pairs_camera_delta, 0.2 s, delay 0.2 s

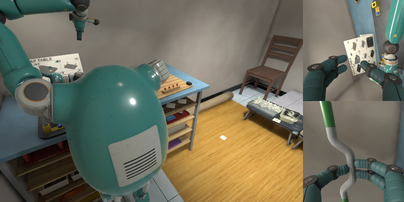R -629 -91 850, -86 20 -46, -5 88 47, 9, tips 0 -16 131, 12 10 130, -12 11 131. L -368 -346 828, -40 17 90, 3 98 -17, 27, tips 0 23 145, 12 -21 147, -12 -21 147. Base. Camera 1466, -1 -84 -54

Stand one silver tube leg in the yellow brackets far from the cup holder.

R: position x=-1 y=+3 z=+4 rotation rx=-0.6 ry=+0.6 rz=-0.2 grip=-9 thumb thumb_x=+0 thumb_y=+20 thumb_z=-16 index index_x=+0 index_y=-15 index_z=-9 middle middle_x=+0 middle_y=-14 middle_z=-8 | L: position x=-1 y=+0 z=+1 index index_x=+0 index_y=+0 index_z=+0 middle middle_x=+0 middle_y=+0 middle_z=+0
